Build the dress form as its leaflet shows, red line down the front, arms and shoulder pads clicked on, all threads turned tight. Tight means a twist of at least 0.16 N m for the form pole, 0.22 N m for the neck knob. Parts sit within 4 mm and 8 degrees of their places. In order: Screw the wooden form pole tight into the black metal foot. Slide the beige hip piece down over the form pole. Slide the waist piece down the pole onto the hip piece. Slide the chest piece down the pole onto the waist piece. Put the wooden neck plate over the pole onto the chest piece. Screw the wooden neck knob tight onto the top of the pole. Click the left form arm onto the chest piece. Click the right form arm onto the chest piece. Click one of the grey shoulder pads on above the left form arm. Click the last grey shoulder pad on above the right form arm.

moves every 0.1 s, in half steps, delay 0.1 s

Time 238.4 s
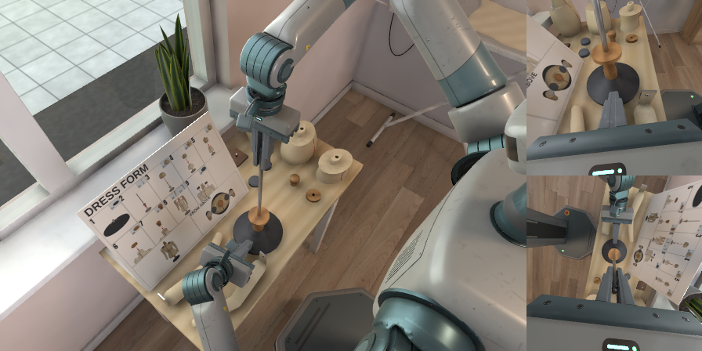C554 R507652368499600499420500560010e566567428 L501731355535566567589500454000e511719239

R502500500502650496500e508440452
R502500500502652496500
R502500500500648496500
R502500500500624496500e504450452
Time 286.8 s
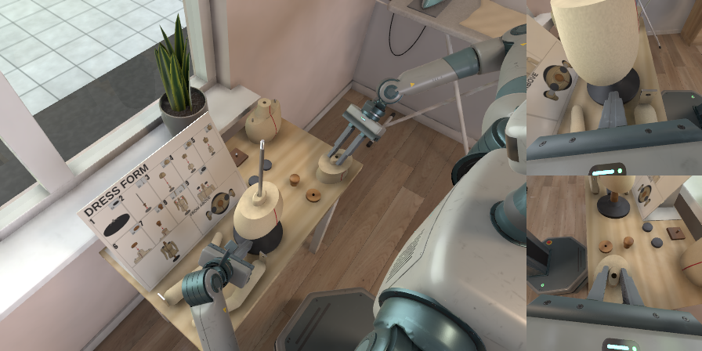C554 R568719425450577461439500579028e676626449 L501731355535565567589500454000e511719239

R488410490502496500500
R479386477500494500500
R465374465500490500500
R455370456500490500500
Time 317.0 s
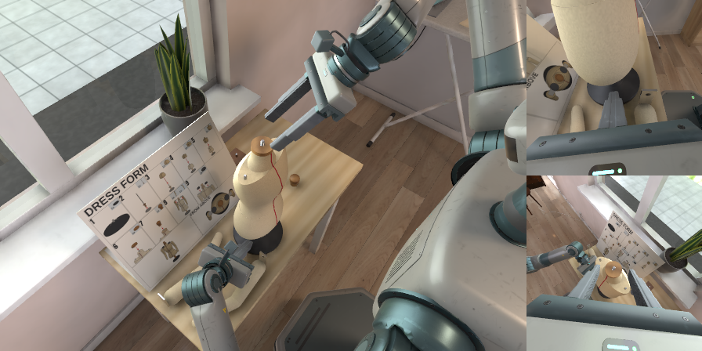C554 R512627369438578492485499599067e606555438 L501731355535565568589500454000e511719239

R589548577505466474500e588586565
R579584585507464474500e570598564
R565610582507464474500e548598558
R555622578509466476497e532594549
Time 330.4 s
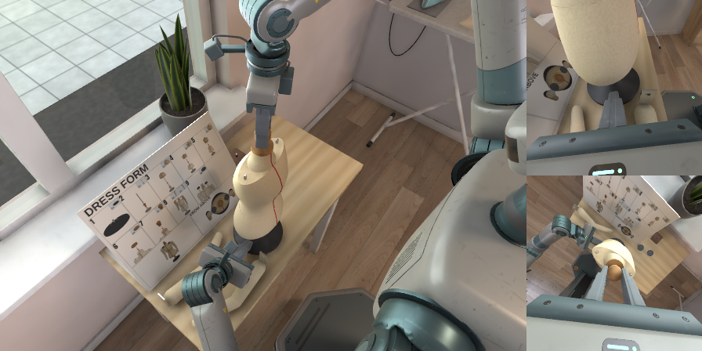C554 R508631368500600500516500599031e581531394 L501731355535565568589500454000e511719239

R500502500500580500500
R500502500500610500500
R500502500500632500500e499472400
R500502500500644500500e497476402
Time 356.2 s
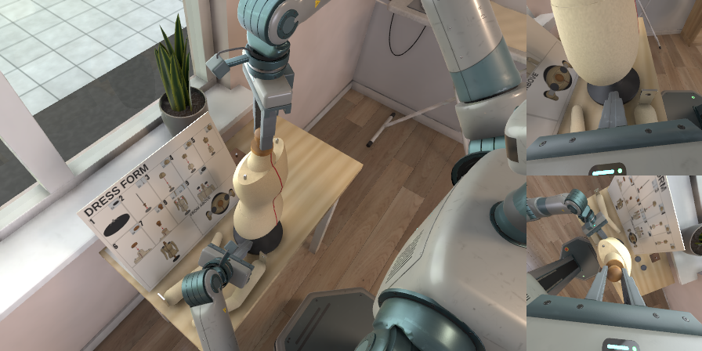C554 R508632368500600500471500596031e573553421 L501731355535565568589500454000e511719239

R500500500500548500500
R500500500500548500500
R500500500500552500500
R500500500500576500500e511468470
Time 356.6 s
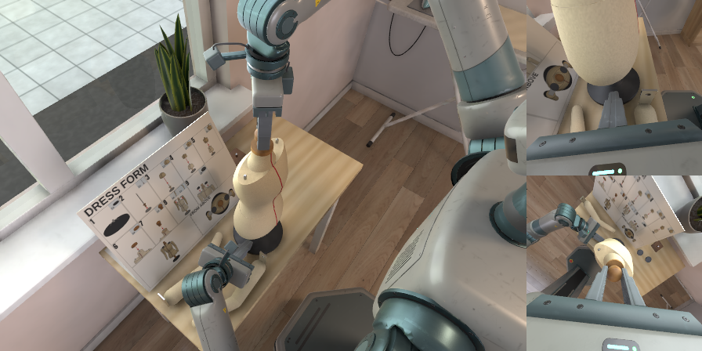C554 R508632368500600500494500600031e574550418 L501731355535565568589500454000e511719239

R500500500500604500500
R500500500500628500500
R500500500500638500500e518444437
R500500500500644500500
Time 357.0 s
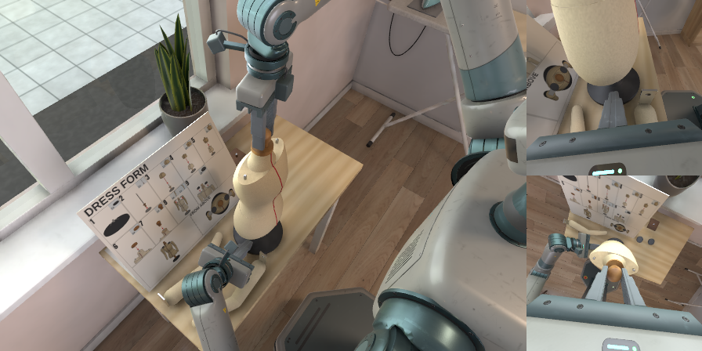C554 R508632368500600500550500587031e576544413 L501731355535565568589500454000e511719239

R500500500500644500500
R500500502502646500500
R500500502502644500500
R500500502502644500500e511450402
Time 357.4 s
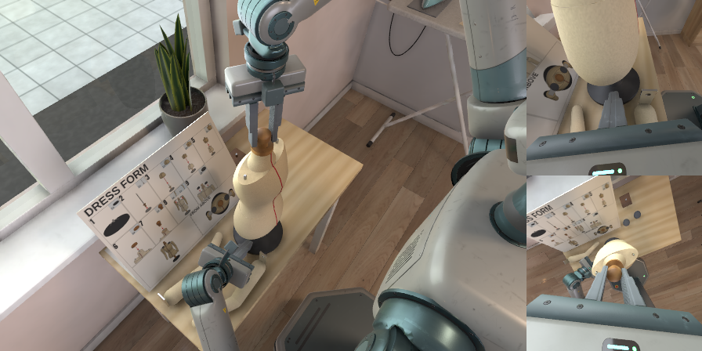C554 R507632368500600499596500526031e579536402 L501731355535565568589500454000e511719239

R500500502502638500500
R500500502502602500500
hold
hold
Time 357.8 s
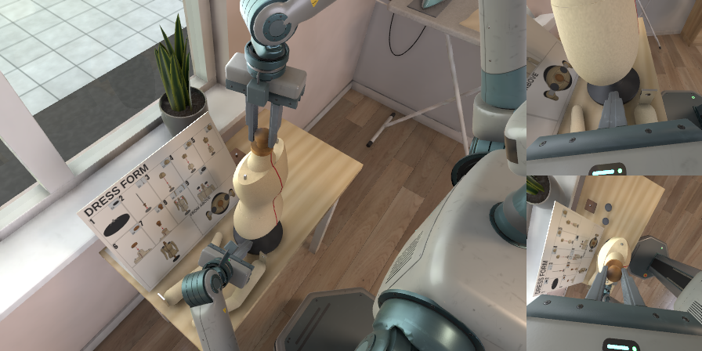C554 R507632368500600500593500464031e582528388 L501731355535565568589501454000e511719239

R502500502500508500500
hold
hold
R502500502500500500514
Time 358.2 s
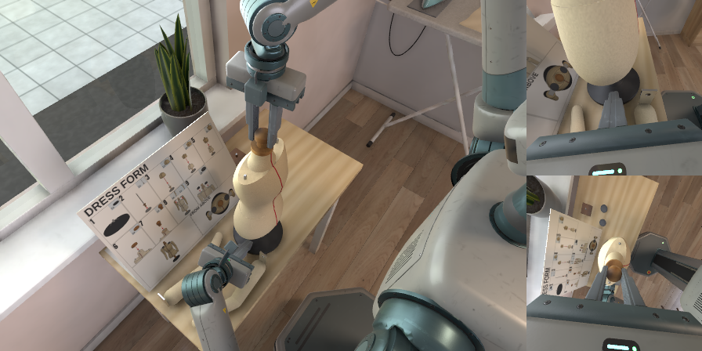C554 R507632368500600500589500454031e582528385 L501731355535565568589500454000e511719239

hold
hold
R502498500
R502498500500492500500e496504514
R502500498500456500500e489532574
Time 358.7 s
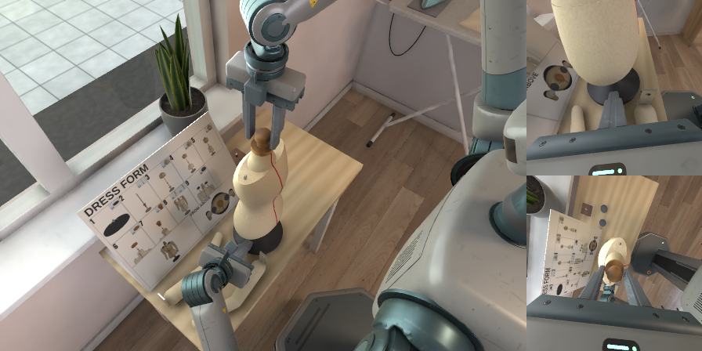C554 R507632368500600500589500454045e582528385 L501731355535565568589500454000e511719239

R502500500500414500500e484554614
R502500502500380500500
R500498506500364500500
R500498502500358500500
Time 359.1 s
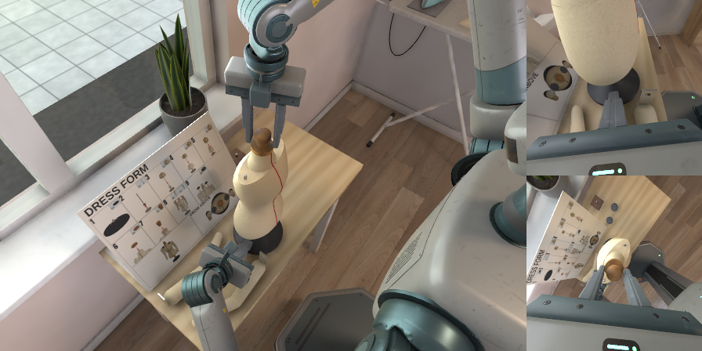C554 R507633368501600500599499487045e580533398 L501731355535565568589500454000e511719239

R502498500498356500500
R502500500498356500500
R502500502498356500500e480562565
R502500502498356500500
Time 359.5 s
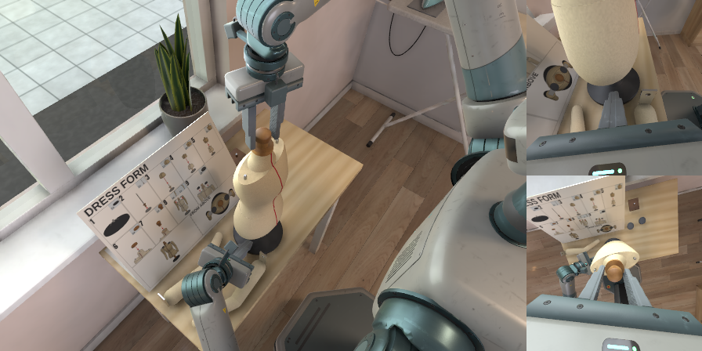C554 R507632368501600500580499560045e577543412 L501731355535565568589500454000e511719239

R502500500500356500500
R500500500500356500500
R500500500500356500500e475560543
R500500500498356500500
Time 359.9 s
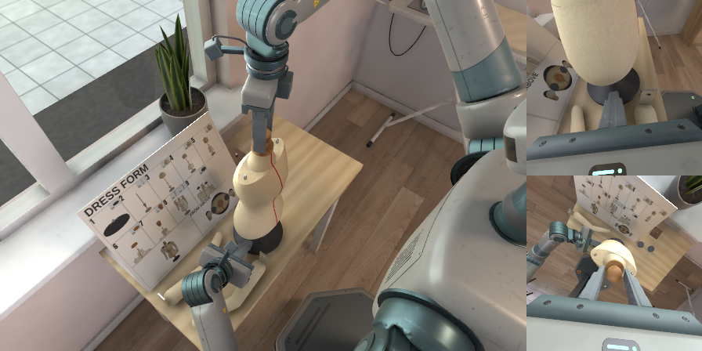C554 R507632368500600500514500599045e573553420 L501731355535565568589500454000e511719239

R502498500498360500500
R502500500498384500500
R502500500500412500500e487534518
R502500500500436500500
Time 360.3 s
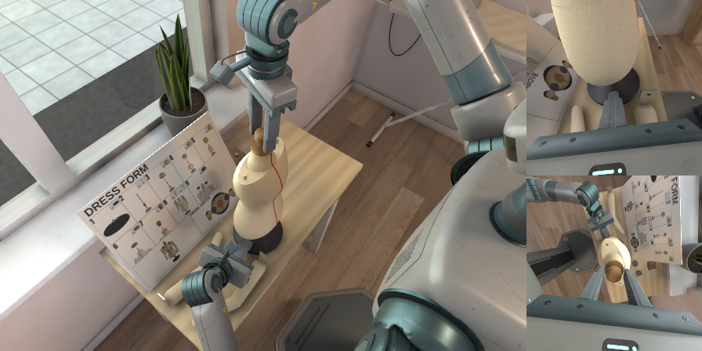C554 R507632368500600500443500582045e569562426 L501731355535565568589500454000e511719239

R502498500500446500500
R502498500500450500500
R502498500500448500500
R502500502500426500500e490520508
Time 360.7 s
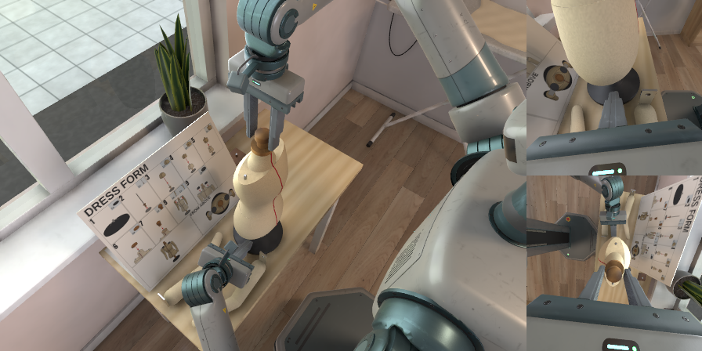C554 R507632368500600500421500561045e568565427 L501731355535565568589500454000e511719239

R502500500500400500500e490524510
R502500500500376500500
R502500500500364500500
R502500502500358500500e477552517
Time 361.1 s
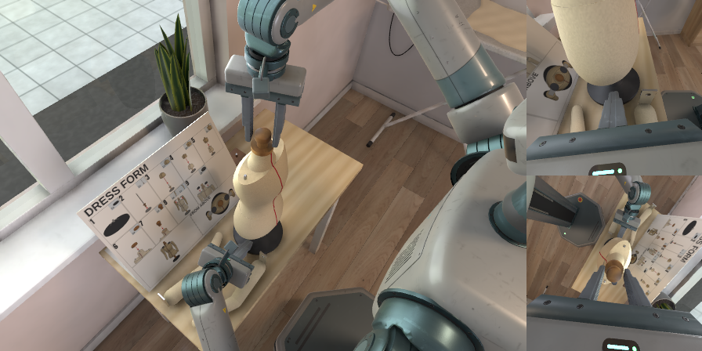C554 R507632368500600500401500515045e566569429 L501731355535565568589500454000e511719239

R500500502500356500500
R502500500500356500500
R502500500500354500500e474552509
R502500500500354498500
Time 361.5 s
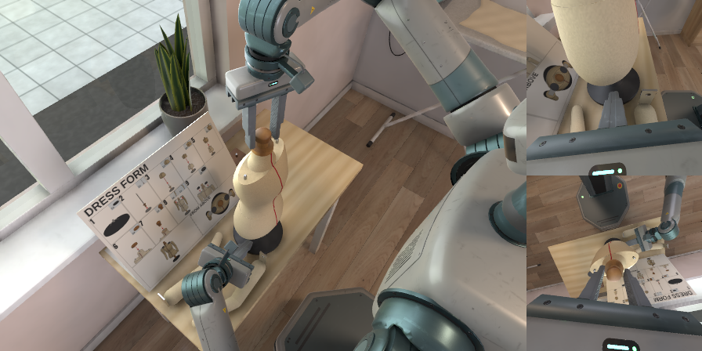C554 R507632368500600500413500450045e562577431 L501731355535565568589500454000e511719239

R502500500500360498500
R502500500500394500500
R500498500500438500500
hold
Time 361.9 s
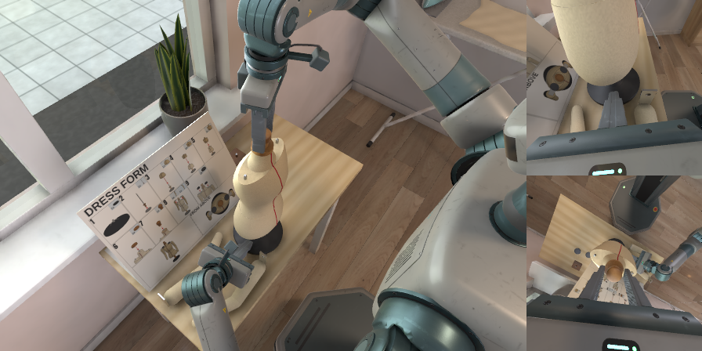C554 R507632368500600500480500402045e559585432 L501731355535565568589500454000e511719239

R502498500500492500460
R502500500500498500460
R502500500500500500490
R502500500500500500490
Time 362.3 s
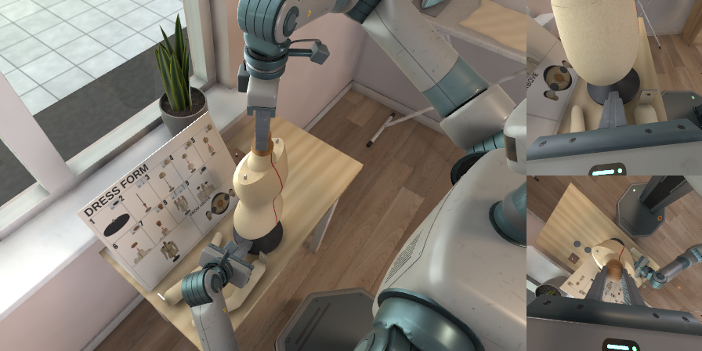C554 R507632368500600500491500400031e558586432 L501731355535565568589500454000e511719239

R502500500500504500490e504490498
R502500500500538500490e522456495
R502500500500580500500e530438491
R502500500500614500500
R502500500500630500500
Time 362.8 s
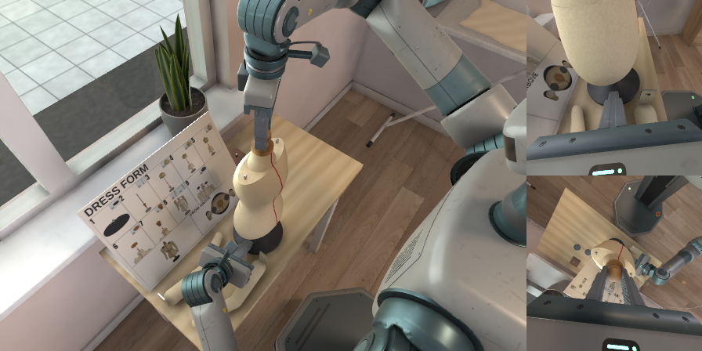C554 R507632368500600500476500403031e560581432 L501731355535565568589500454000e511719239

R502500500500636500500e522448487
R502500500500638500500
R502500500500638500500
R502500500500636500500
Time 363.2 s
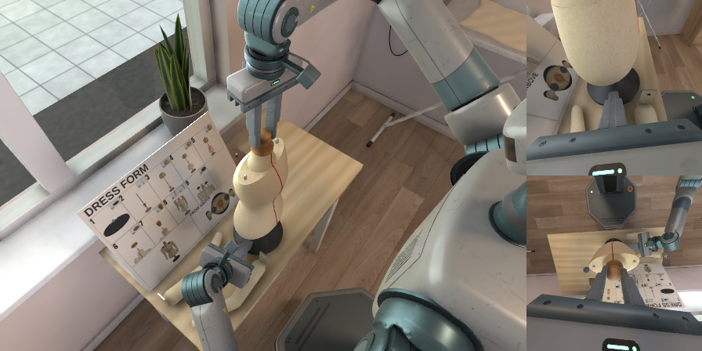C554 R507632368500600500424500435031e564573430 L501731355535565568589500454000e511719239

R502500500500636500500
R500500500500638500500
R500500500500640500500
R500500500500640500500
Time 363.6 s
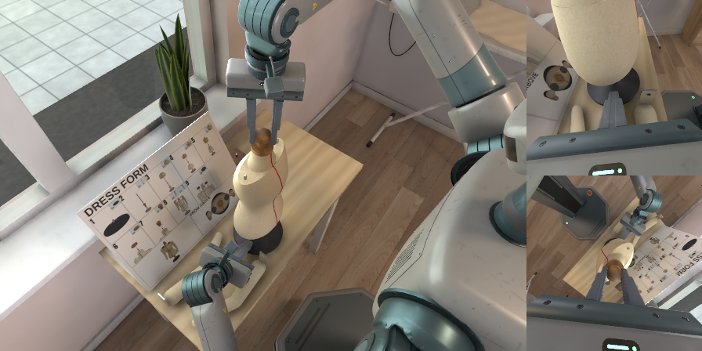C554 R507632368500600500401500512031e568566428 L501731355535565568589500454000e511719239

R500500500500640500500e519448469
R500500500500638500500
R500500500500616500500
R500500500500590500500
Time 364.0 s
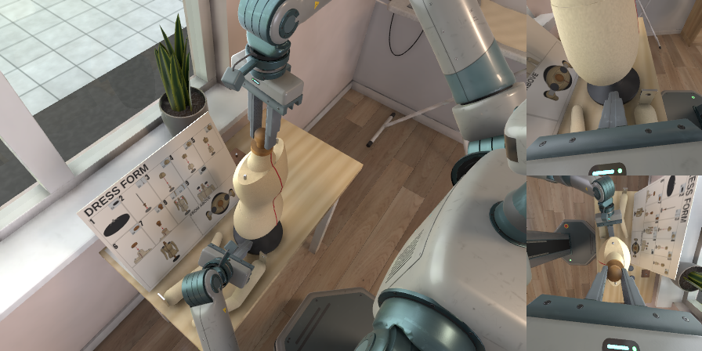C554 R508632368500600500429500571031e571558424 L501731355535565568589501454000e511719239

R500500500500566500500
R500500500500554500500
R500500500500548500500e505478480
R500500500500546500500
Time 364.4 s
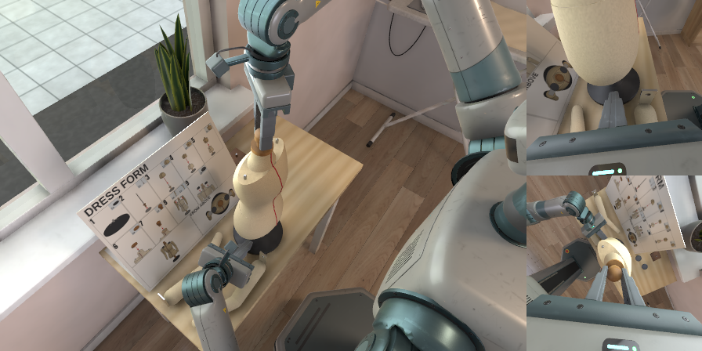C554 R508632368500600500472500596031e573553421 L501731355535565568589501454000e511719239

R500500500500546500500
R500500500500546500500
R500500500500546500500
R500500500500546500500
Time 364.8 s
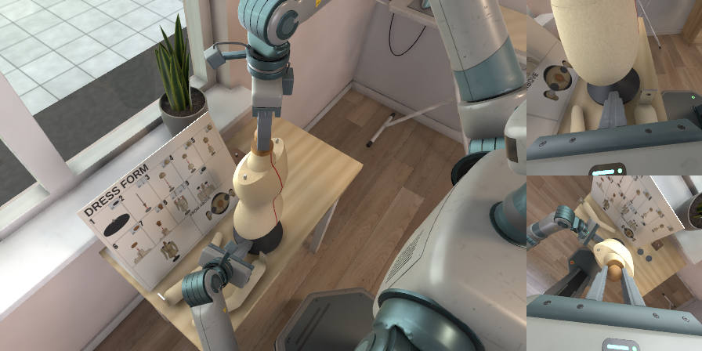C554 R508632368500600500497500600031e575549418 L501731355535565568589500454000e511719239

R500500500500546500500
R500500500500546500500
R500500500500556500500e507476474
R500500500500568500500
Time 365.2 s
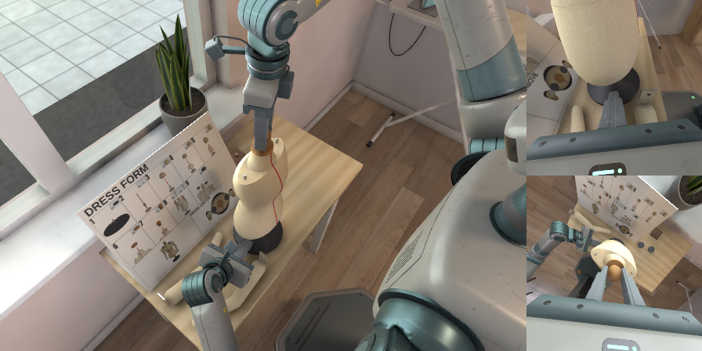C554 R508632368500600500526500597031e576547415 L501731355535565568589500454000e511719239

R500500502500580500500
R500500502500584500500
R500500502500586500500
R500500502500588500500e510464452
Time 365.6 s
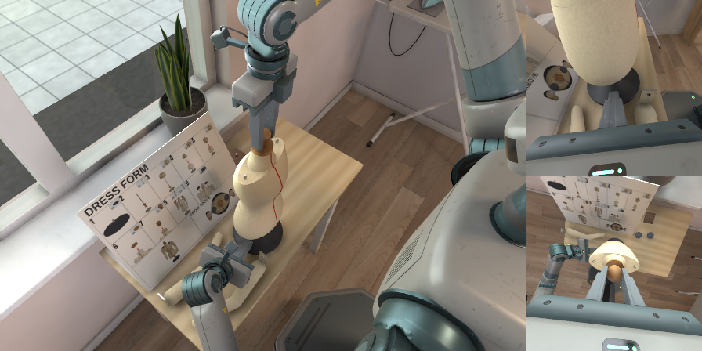C554 R508632368500600500561500580031e577542410 L501731355535565568589500454000e511719239

R500500502500588500500
R500500502502588500500
R500500502502588500500
R500500502502588500500e503480468
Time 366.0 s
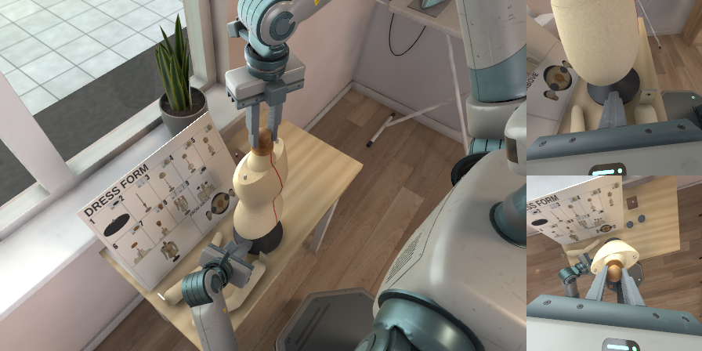C554 R508632368500600499588500548031e579537403 L501731355535565568589501454000e511719239

R500500502502568500500
R500500502500542500500
hold
hold
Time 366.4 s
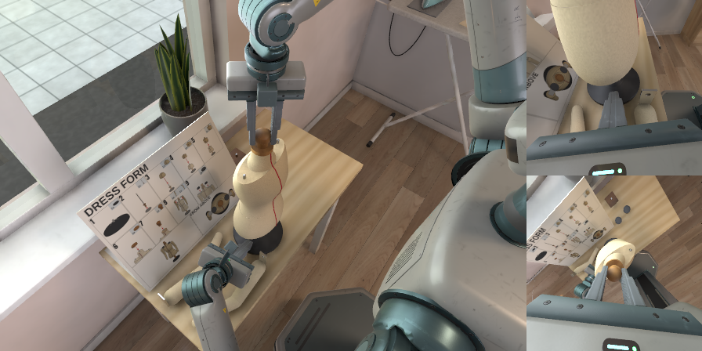C554 R507632368500600500600500506031e580534399 L501731355535565568589500454000e511719239

hold
hold
R500500502500500500525
hold
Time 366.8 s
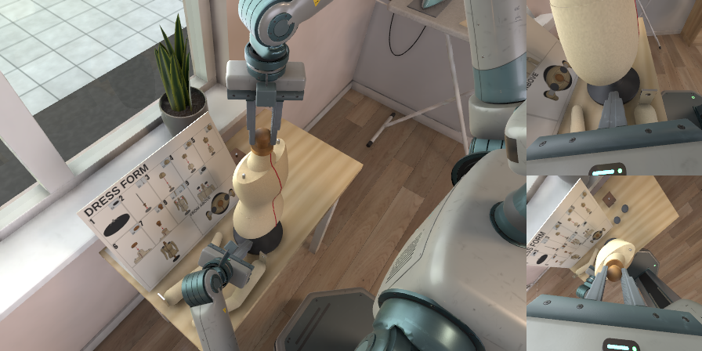C554 R507632368500600500600500503031e580534399 L501731355535565568589500454000e511719239

hold
hold
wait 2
R504474500 L496492488
R504446500 L489470474
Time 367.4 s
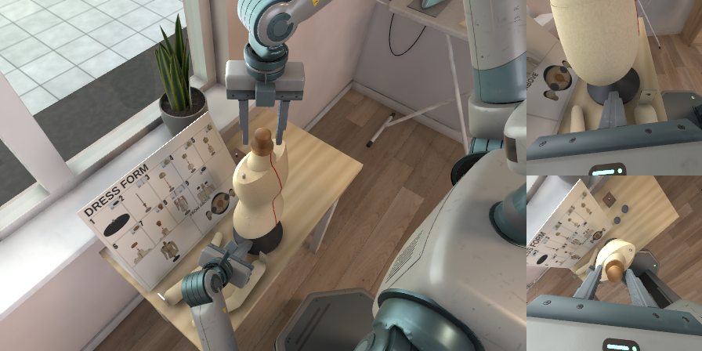C554 R507633368500600500600500503056e580534399 L501731355535565568589500454000e511719239

R504414502502496500500 L479438457
R510398508506488500500 L474408445
R523406531512472500500e533500529 L470396439500502500500e443464470
R536430561518456503500e544512556 L464396433502504498510e443460466
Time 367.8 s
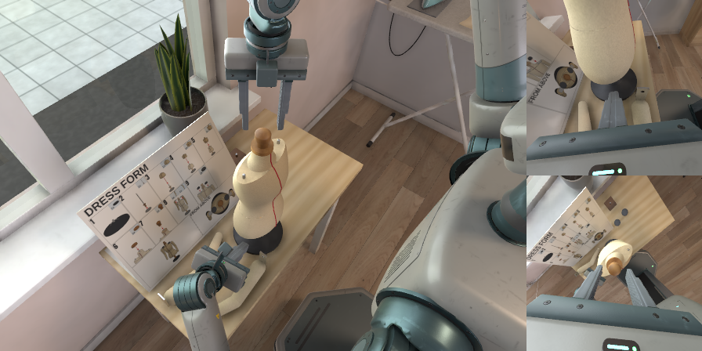C554 R507620369500600501600500506056e584531398 L498722349535566567589500454000e507716236

R551468596522444505500 L446408426506506496507e448456454
R562502620524438507500 L427424419510510492504e454454440
R568530628524438509500 L407446413514512490500e462452435
R570548626524438509503 L395466408516512491510e468456439
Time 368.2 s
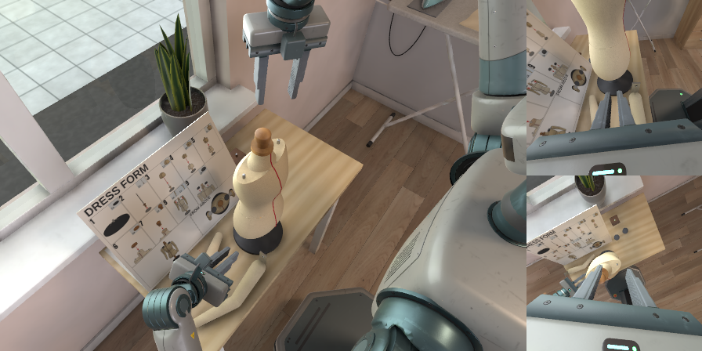C554 R514615383495599512594501535056e593533408 L489708337538563568587500451014e499710229

R566562622524438513500 L387482408516512491500e472460449
R562572618524436513500 L383492408516512491514e471462461
R554580612521436517500 L383496408516514489500e465462475
R550588604519434519500e606602612 L383496408516514489518e458462487
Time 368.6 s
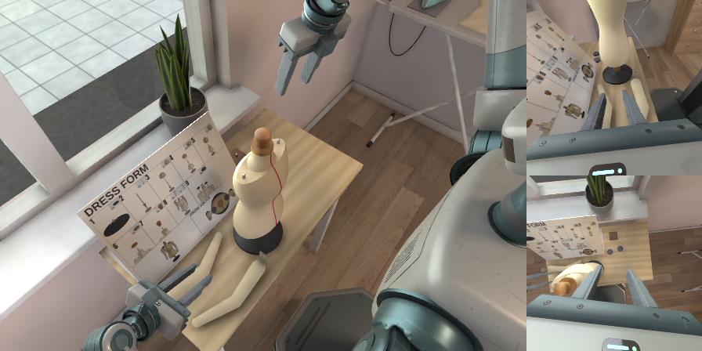C554 R524625403483596520577500564059e608540424 L471705323546554570584499445039e494703219

R545594592517434521500e610622612 L385500408516516487500e446450488
R543598584517434523500 L385506410516516487508e433430482
R539598575515434525500e623662600 L387526418516516487500e420416487
R540596571513436524500e631682589 L388546428516514487500e414416505
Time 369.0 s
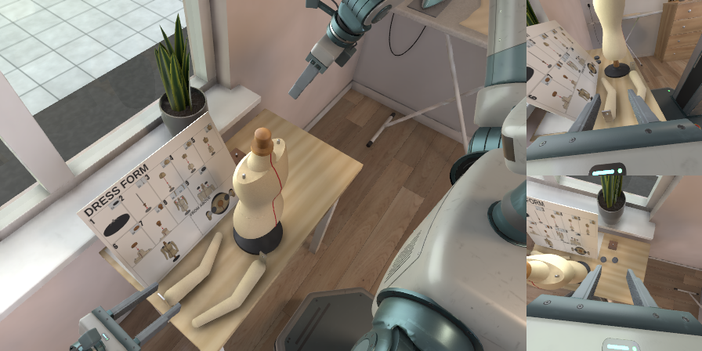C554 R530640418465591520549500587059e626557441 L453706308556543570578499438065e487696216

R538590565509440524500 L402566445514512486500e419432533
R538582561507444522500e633678543 L417578463512510488500e422448563
R538576559505446522500e631668520 L450582488510510490500e439470578
R542576559503444524500 L495578520508510492500
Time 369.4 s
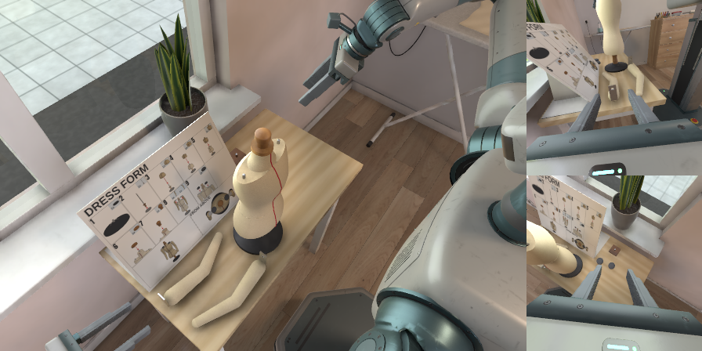C554 R535654428448585509518500598059e646585453 L438716299564532570574499432065e474685219

R544576562501444524500 L530568545506508494500
R542570557501448524500 L546550550
R538558549499456520500 L541532541
R529542537500466514500 L527516523
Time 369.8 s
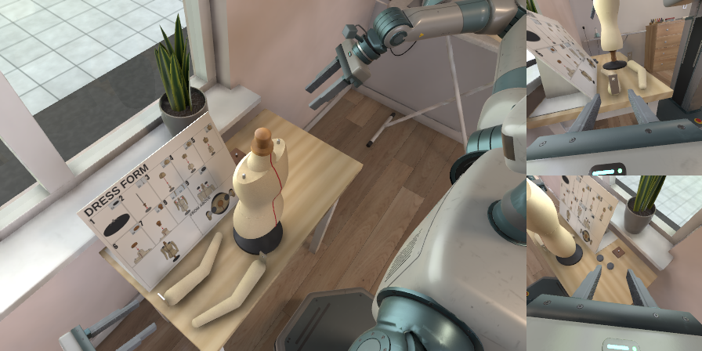C554 R542665437438578492488501599059e666608453 L441726305568527568571499429065e471686229

R519526525500476510500
R510514512
L502500500
hold
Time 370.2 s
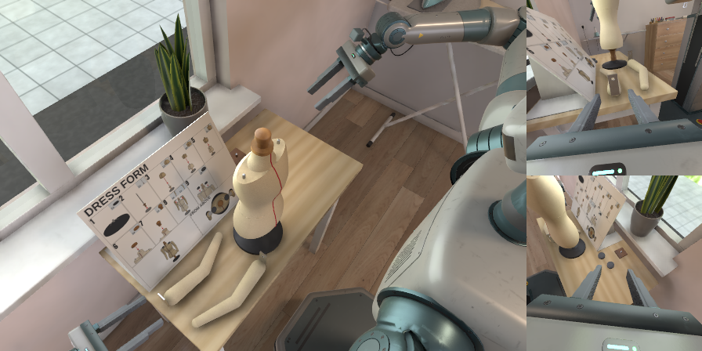C554 R544670442435574483475500597059e673615450 L443727307568527568571499429065e472688229

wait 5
R500498496
hold
hold
R502498498
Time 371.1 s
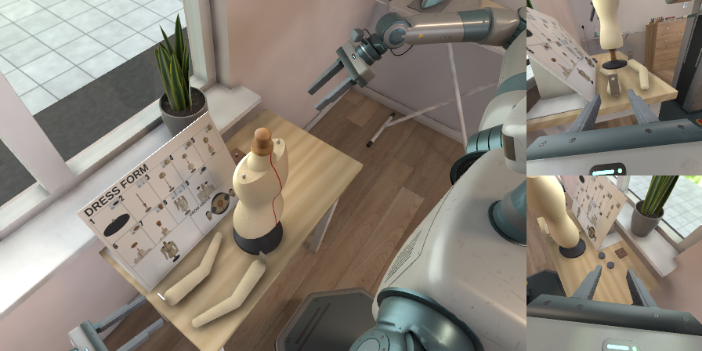C554 R544670442435574483475500597059e673615450 L443727307568527568571499429065e472688229

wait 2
L514502510
L525504521502502500500
L541510535
L549514544504502500500
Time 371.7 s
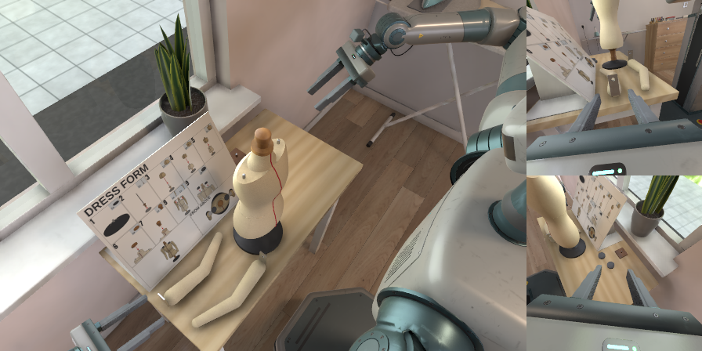C554 R544670441435574483475500597059e673615450 L444728309568527568571499429065e473689229

L552520548
L550524546
L541520537
L531516527
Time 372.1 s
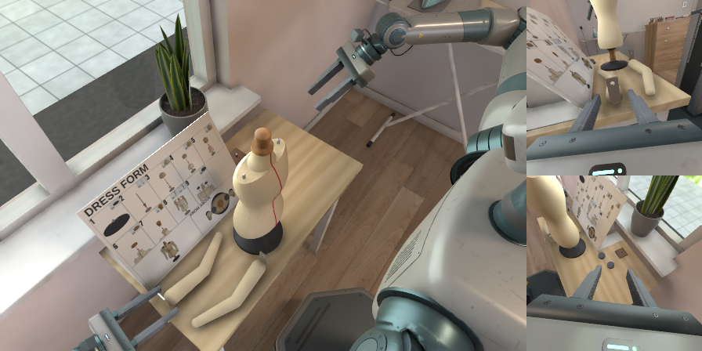C554 R545670442435574483475500597059e673615450 L451731316569526568570500429065e477693229

L519510517
L512504508
hold
hold
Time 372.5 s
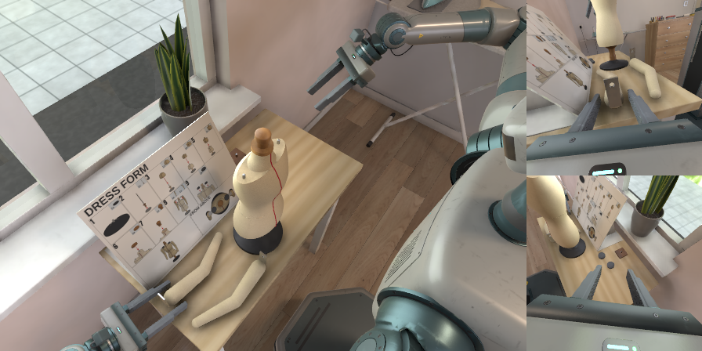C554 R545670442435574483475500597059e673615450 L455733320569526568570500429065e478695230

hold
L500498498500500500460
L500498498500500500460
L500498498500500500460
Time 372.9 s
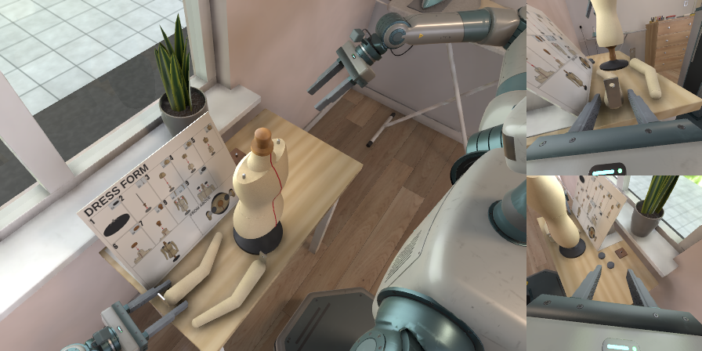C554 R544670442435574483475500597059e673615450 L455733320569526568570500429050e479695230

L500498498500500500490
L500498498500500500490
L502498500500500500490
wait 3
L500498498
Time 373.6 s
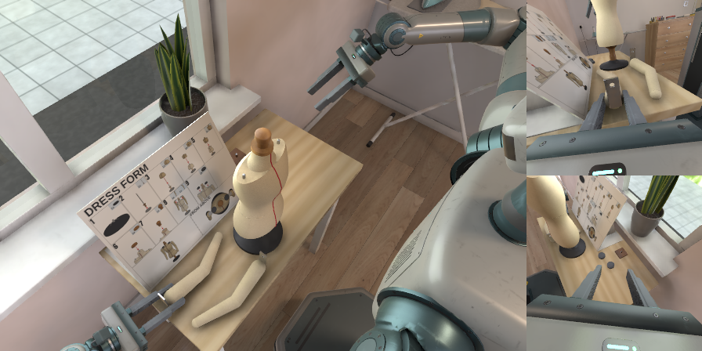C554 R544670442435574483475500597059e673615450 L455733320569526568570500429039e479695230

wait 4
L502474498
L502450498500502500500
L504426492494516506500
L506416486490532514500
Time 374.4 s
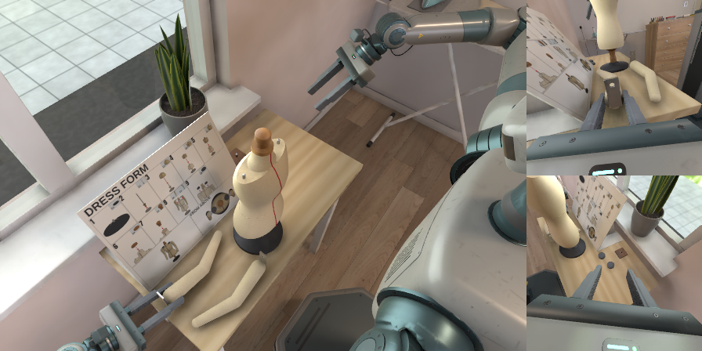C554 R544670442435574483475500597059e673615450 L455730320569526567570500429039e478694229

L507408478483548521500e427430530
L509404472481558527500e413404533
L513398468481564531500e405382533
L519394465483568533500e409368529
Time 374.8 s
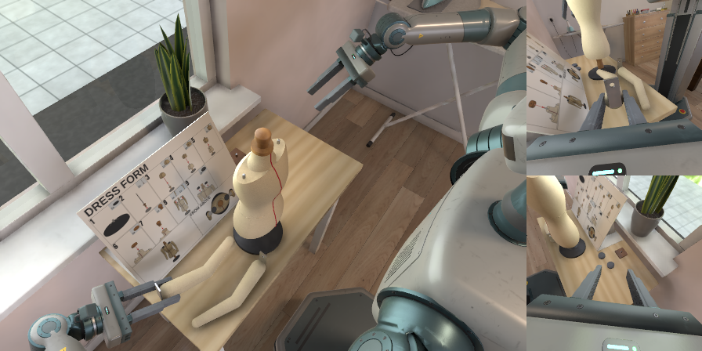C554 R544670442435574483475500597059e673615450 L456717318578537550553500416039e469685231

L529390467485568534500e419366527
L541388473489568536500e429368530
L555388482491566536500e439372534
L566390492495566536500e447372540
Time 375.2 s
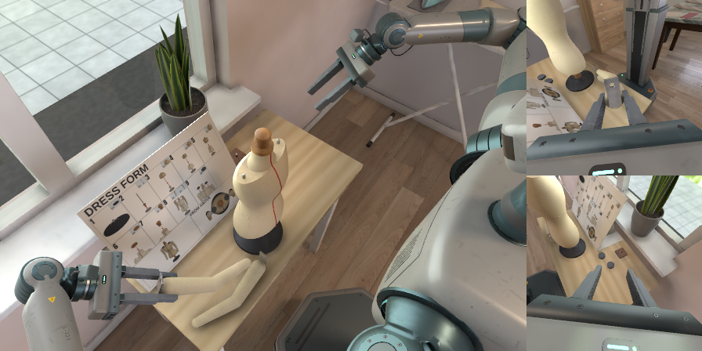C554 R544670442435574483475500597059e673615450 L461698313581558511515498401039e456664234

L580392501499564536500e452372550
L588396511503564534500e458370561
L595402519505562534500e464366573
L599408527507560532500e471360585
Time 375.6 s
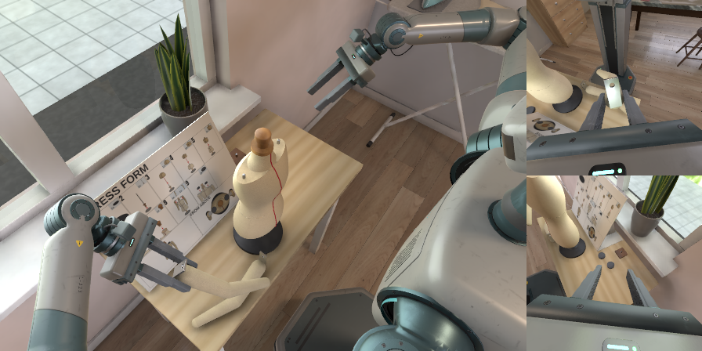C554 R544670442435574483475500597059e673615450 L471684313569572487484497401039e448644240

Re496498502 L603412534509558530500e481354597
L603414538511556528500e490364606
L605418544513556526500e500382618
L604420550517556525500e510402628
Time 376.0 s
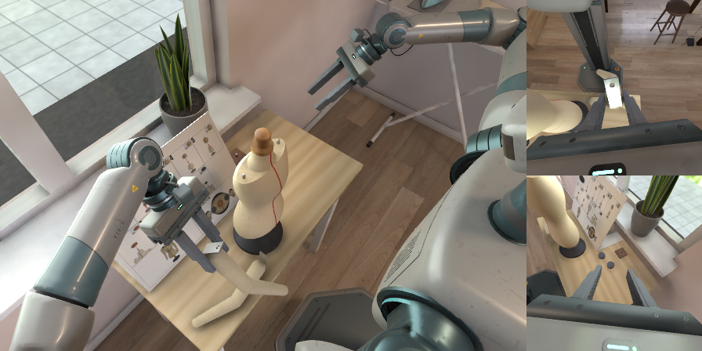C554 R545670442435574483475500597059e673615450 L488668319545584469451494413039e444622254

L606422554519556525500e523392637
L604424560521556523500e535384635
L606426562521556523500e547386640
L604430568523556521500e559398640
